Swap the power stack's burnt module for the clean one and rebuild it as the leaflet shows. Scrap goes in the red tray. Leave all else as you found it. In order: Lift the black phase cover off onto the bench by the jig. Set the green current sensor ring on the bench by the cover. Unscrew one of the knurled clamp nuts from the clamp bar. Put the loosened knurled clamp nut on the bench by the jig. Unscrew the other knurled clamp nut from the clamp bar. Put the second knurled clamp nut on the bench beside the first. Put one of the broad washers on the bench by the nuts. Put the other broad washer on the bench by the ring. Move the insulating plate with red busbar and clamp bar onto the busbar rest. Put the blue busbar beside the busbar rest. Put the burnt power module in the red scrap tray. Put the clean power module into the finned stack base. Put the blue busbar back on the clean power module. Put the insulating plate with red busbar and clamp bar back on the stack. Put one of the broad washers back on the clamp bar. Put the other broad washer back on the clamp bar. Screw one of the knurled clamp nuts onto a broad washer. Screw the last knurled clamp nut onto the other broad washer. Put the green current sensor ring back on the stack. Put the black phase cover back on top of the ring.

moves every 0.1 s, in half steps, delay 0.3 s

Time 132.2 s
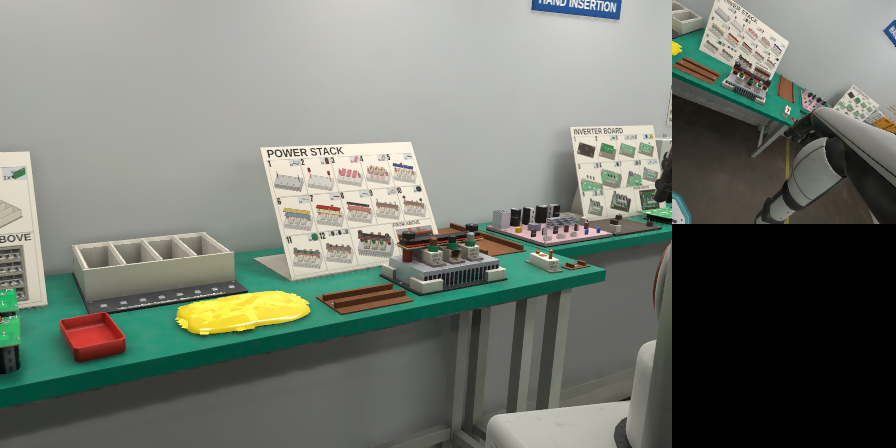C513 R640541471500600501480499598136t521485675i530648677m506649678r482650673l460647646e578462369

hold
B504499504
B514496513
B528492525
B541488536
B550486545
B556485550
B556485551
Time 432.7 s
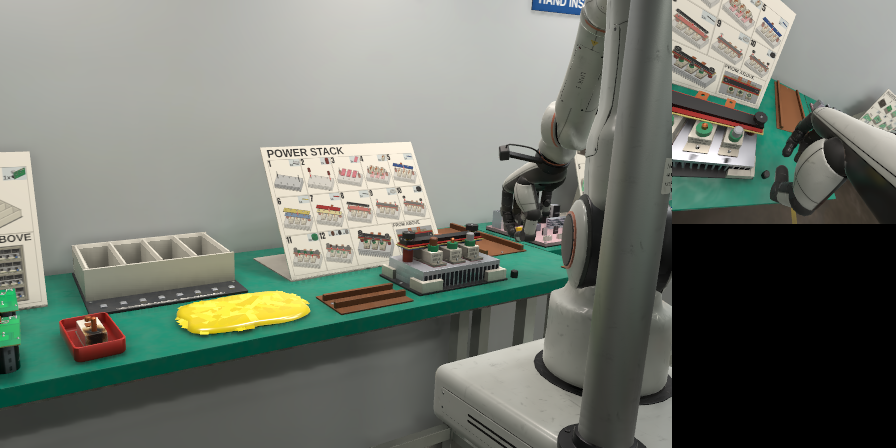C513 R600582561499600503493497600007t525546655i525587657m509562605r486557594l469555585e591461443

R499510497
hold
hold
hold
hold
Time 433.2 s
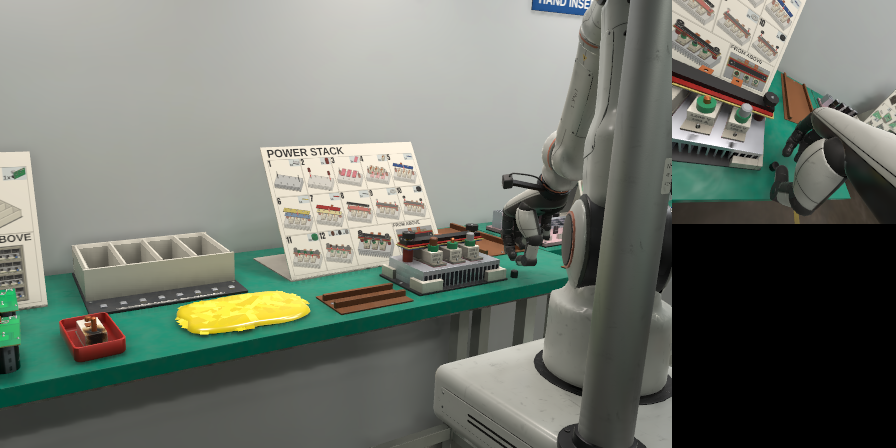C513 R601593561500600504491496600007t525546655i525587657m509562605r486557594l469555585e593462451

hold
R498498499
hold
R498498499
hold
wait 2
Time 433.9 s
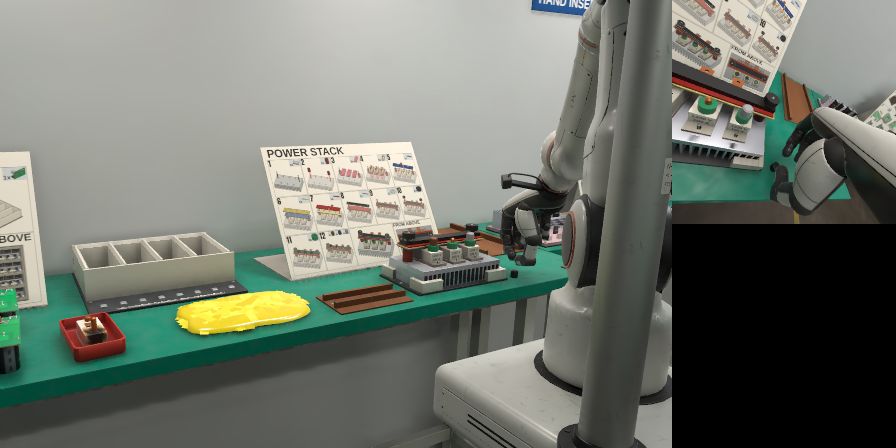C513 R601593561500600504491496600007t525546655i525587657m509562605r486557594l469555585e592462451

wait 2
R500512500
R501524503
R502528501
R500522500502500501500
R499512497
hold
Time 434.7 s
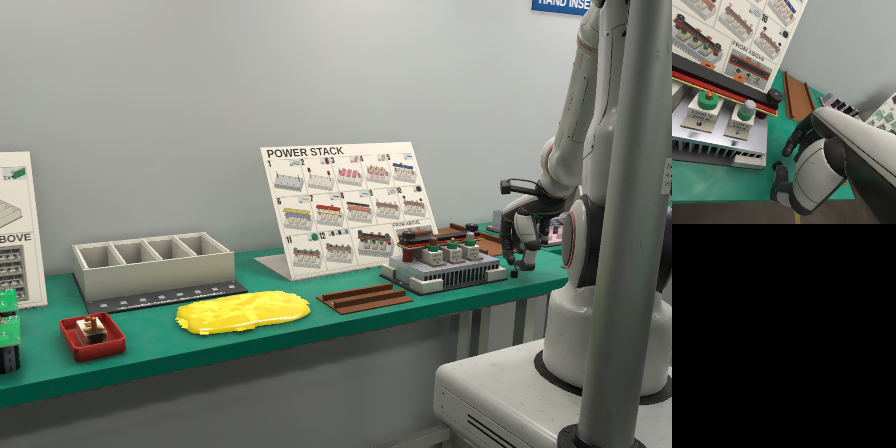C513 R601596561500600504491496600007t525546655i525587657m509562605r486557594l469555585e593463453

R500496500500500500500
hold
R500498500
hold
hold
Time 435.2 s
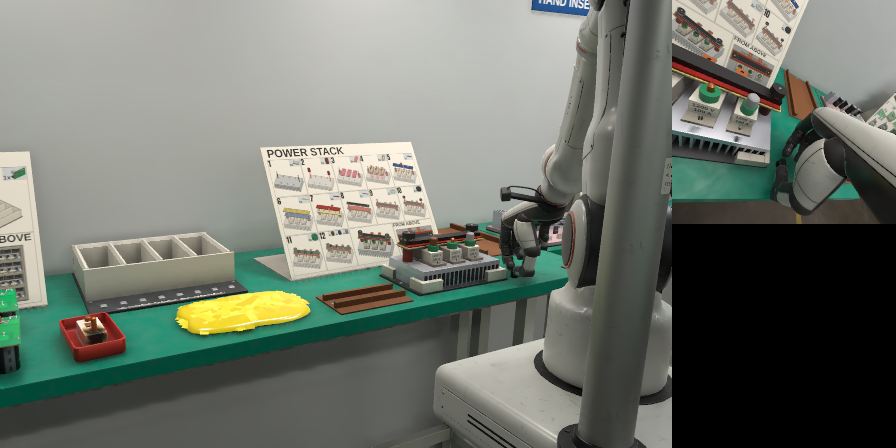C513 R601599561499600504491496600007t525546655i525587657m509562605r486557594l469555585e594463455

R501500498
hold
hold
R501498498
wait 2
Rt500505500i500494500
hold
Ri501494499
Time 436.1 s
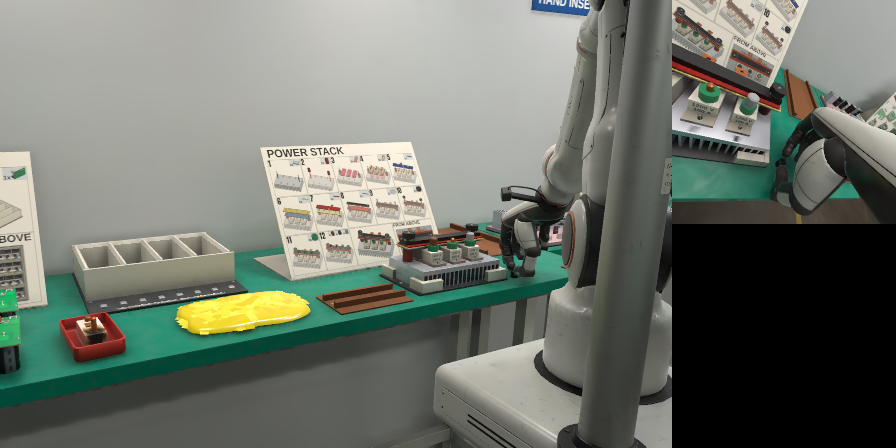C513 R601599561499600504491496600007t525546655i525587657m509562605r486557594l469555585e594463455

Rt500503500i501494499
Rt500498500i500499499
Rt500500499i500498499m500500499r500500499l501500499
Rt500502498i500497498m500500496r500500496l501501496
Rt500504498i500496498m500500495
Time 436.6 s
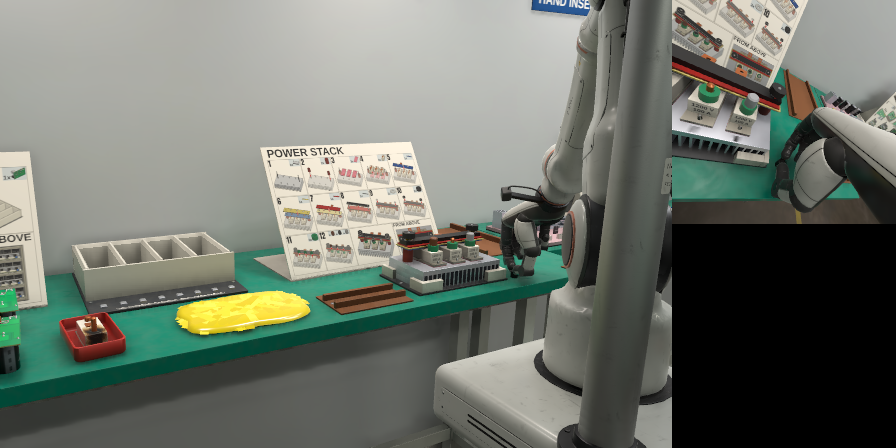C513 R601599561499600504491496600000t525551655i526581657m509562605r486557594l469555585e594463455

Rm500500495r500500496l501501496
Ri501496498m500500496r500500496l501501497
Rm500500496r500500496l500501497
Rm500500496r500501496l500501497
Rm500500496r500501496l500501497
R500494500m500500496r500501496l500501497
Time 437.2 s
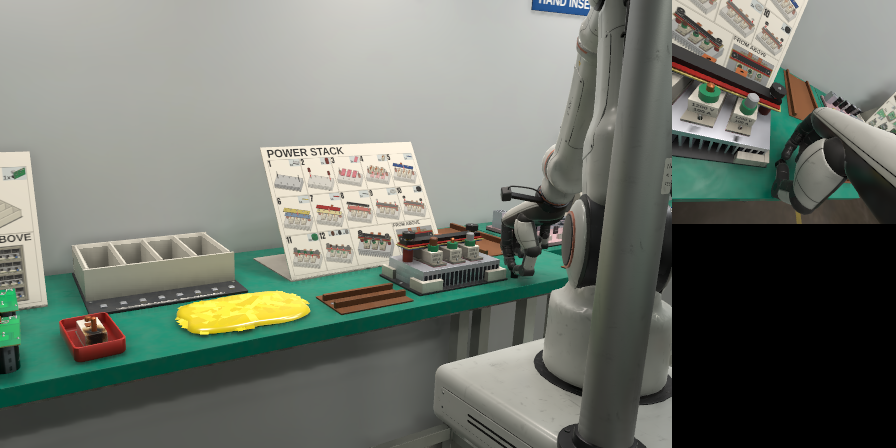C513 R601599561499600504491496600000t524550654i526580656m509562598r486557588l470557579e594463455

R500484500m500501496r499501496l500501497
R500468500
R500452500m500502498r499502498l500501498
R498440499
R494432498500502500500
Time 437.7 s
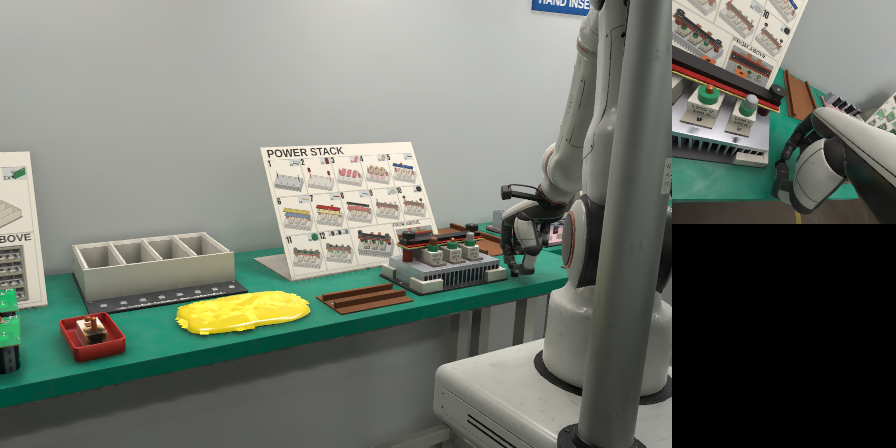C513 R601597561499600504491496599000t524550654i526580656m509562592r486558582l469559574e593463454

R493426497500504500500m500500499r500502499
R484432496497508501500
R476438495497514501500
R471444492498516499500
R467456491500516500500
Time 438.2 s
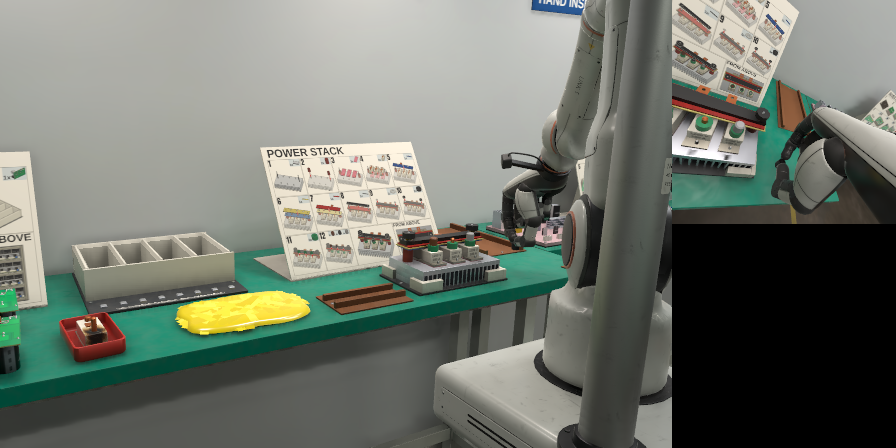C513 R600581561500600505492495600001t524550654i526580656m509564589r486560580l469560573e590460442

R466476493500518500500
R464492492498518499500
R463494491498520499500
R463494491500520500500
R461496491500520500500
